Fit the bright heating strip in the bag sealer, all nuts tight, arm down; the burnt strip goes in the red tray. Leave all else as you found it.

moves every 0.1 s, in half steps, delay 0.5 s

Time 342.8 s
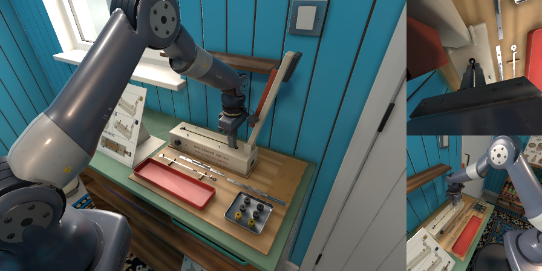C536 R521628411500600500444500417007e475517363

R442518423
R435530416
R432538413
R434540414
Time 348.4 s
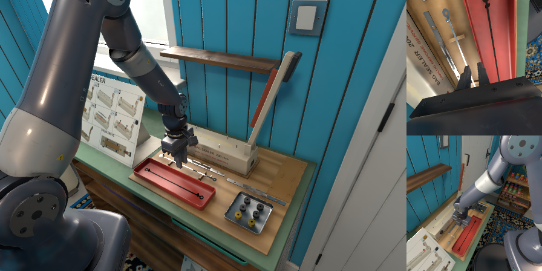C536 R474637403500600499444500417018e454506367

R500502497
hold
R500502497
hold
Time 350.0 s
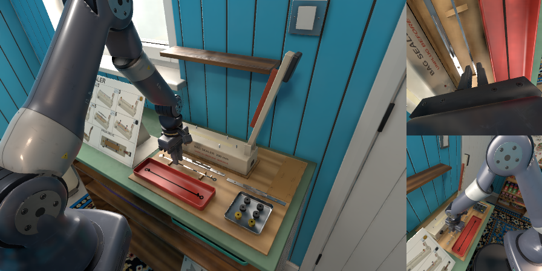C536 R471644409500600500444500417014e453511373

hold
R499502499501500499486
hold
hold
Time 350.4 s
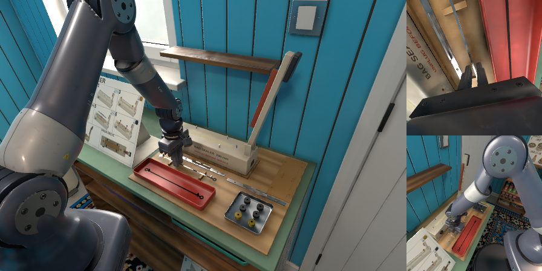C536 R471646409500600500444500417014e454513374

hold
R500498497
R500488497
R500476500
R504456504
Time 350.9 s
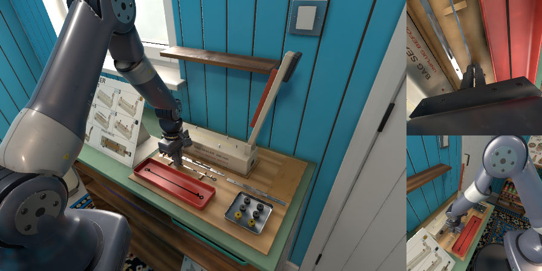C536 R471646409500600500444500417003e454513374

R512440510
R525436523
R537440537
R551448551
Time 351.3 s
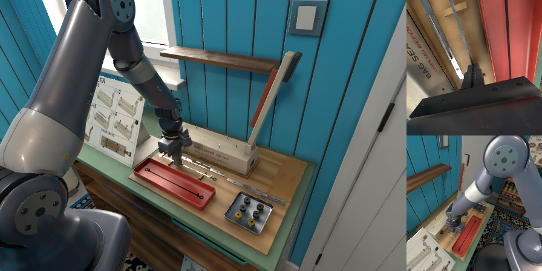C536 R471644409501600500444501417003e453511372

R559458560
R559474563
R556490557
R540510540
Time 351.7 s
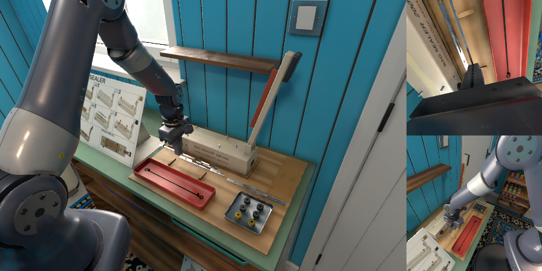C536 R474631413501600500444501417003e452505367

R520524522
R508520509
hold
hold
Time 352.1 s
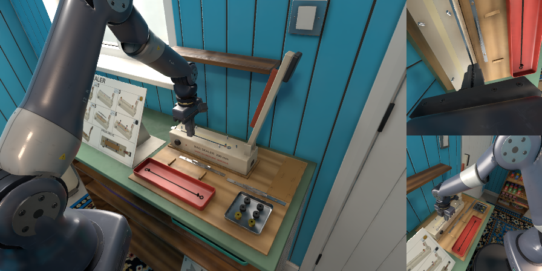C536 R487623426500600500444500417003e457511370

hold
hold
hold
R499504499
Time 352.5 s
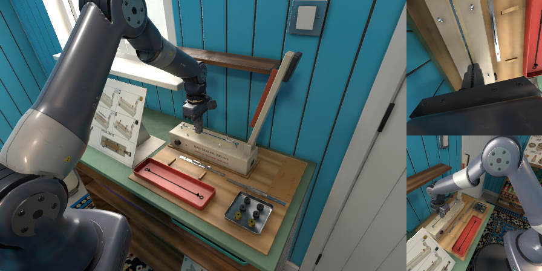C536 R492626431500600500444500417003e459515373

R499508499
R500510500
R500510500
R499510499
R499510499
R500510497501500501500
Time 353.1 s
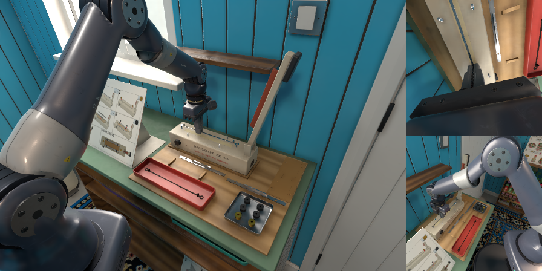C536 R491627430500600500444500417003e459515373

R500508497
hold
R499504499
hold
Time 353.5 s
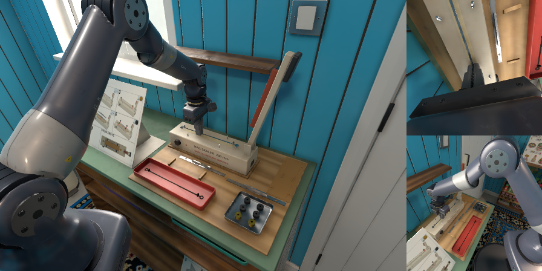C536 R491629431501600500444500417003e459516374

R499502499
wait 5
R500502497500500500524
hold
hold
hold
hold
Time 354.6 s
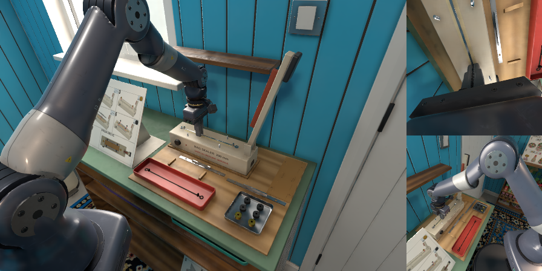C536 R491629431500600500444500417003e460517374

hold
R499498499
R499484499
R500470497
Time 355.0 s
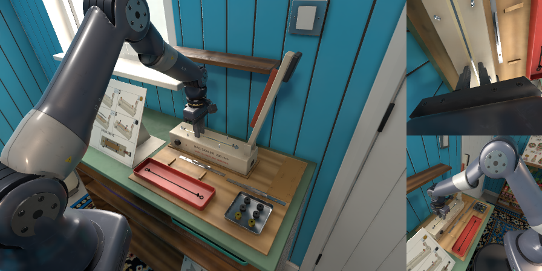C536 R491629431500600500444500417026e460517374

R506466483500492500500
R512468466500484500500
R523482443500474500500
R531498419500466500500
R537514402500456500500
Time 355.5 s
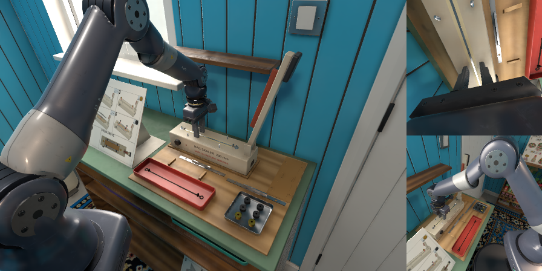C536 R491627431500600500444500417027e459515373

R540522394500448500500
R543526394500444500500
R543528391500440500500
R542528390499438499500
